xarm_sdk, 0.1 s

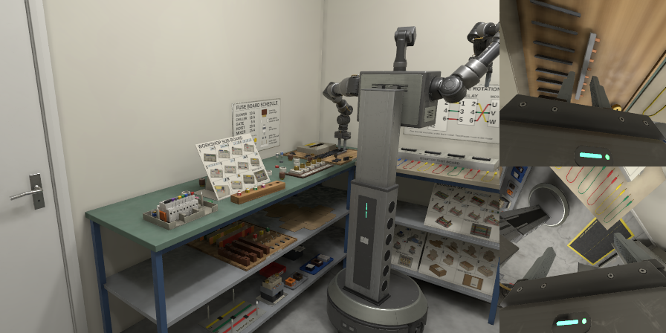R 418 -259 531, 0 0 -100, 90 -44 0, 110. L 471 604 52, 0 0 -100, 12 -99 0, 30. Base. Camera -1872 -966 635, 65 72 -25, 74 -67 -1
right.set_servo_cartesian([418.4, -259.0, 530.8, -179.8, 0.1, 64.1])
right.set_gripper_position(850)
left.set_servo_cartesian([470.7, 604.0, 52.0, -179.8, 0.0, 6.9])
left.set_gripper_position(229)
base.move(0.0, 0.0, 0.0)

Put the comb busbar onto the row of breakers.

right.set_servo_cartesian([418.1, -259.1, 530.9, -179.8, 0.1, 64.1])
left.set_servo_cartesian([470.5, 603.6, 39.5, -179.8, 0.0, 6.9])
